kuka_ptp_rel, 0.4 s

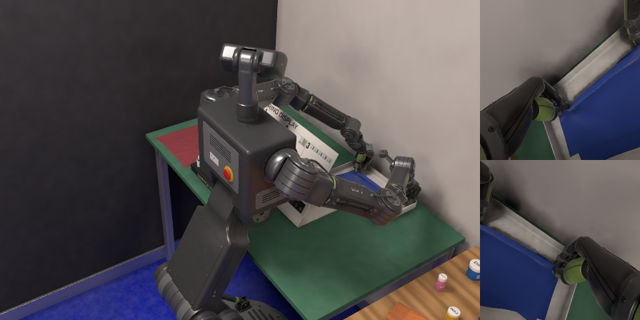R joints 58 19 -66 58 -131 57 -144, 625 -112 27, -18 13 -98, 98 7 -17, 0, tips 18 38 124, 21 54 125, 5 52 122, -13 55 122, -27 57 109. L joints 81 12 -116 55 74 -44 53, 623 92 27, -18 4 -98, -98 8 18, 0, tips 11 -43 124, 24 -46 124, 4 -55 127, -12 -47 121, -27 -49 109. Torso joints 475. Base. Camera -714 -1121 1347, 43 68 -59, 85 -53 1

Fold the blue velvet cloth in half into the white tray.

R: GRIP(34.0)
R: SET_thumb({thumb_x -3.7, thumb_y -22.8, thumb_z 1.7})
R: SET_index({index_x 0.0, index_y 23.1, index_z 2.5})
R: SET_middle({middle_x -1.3, middle_y 24.7, middle_z 5.5})
R: SET_ring({ring_x 0.0, ring_y 9.8, ring_z -1.0})
R: SET_little({little_x -1.1, little_y 12.0, little_z 0.0})
L: SET_thumb({thumb_x -2.4, thumb_y 26.9, thumb_z 9.3})
L: SET_index({index_x 2.0, index_y -18.2, index_z 5.1})
L: SET_middle({middle_x -0.8, middle_y -15.5, middle_z 2.9})
L: SET_ring({ring_x 0.0, ring_y -9.5, ring_z 1.0})
L: SET_little({little_x -0.2, little_y -9.9, little_z 1.0})
